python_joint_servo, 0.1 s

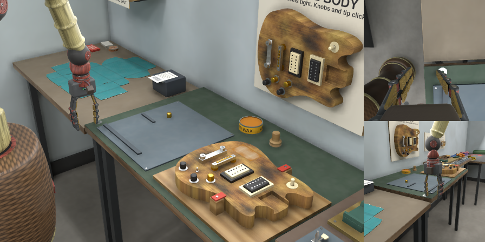R joints -43 35 22 101 2 23 -57, 412 368 843, -3 -1 -100, 99 14 -3, 70. Torso joints 290. Base. Camera 60 -1233 1695, 38 79 -47, 90 -44 -2
arm.servo_j([-0.757, 0.614, 0.382, 1.764, 0.043, 0.402, -0.999])
arm.gripper.move(0.070)
torso.move(0.290)
base.move(0.000, 0.000, 0.000)

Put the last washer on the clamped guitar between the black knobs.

arm.servo_j([-0.751, 0.613, 0.377, 1.759, 0.050, 0.418, -1.012])
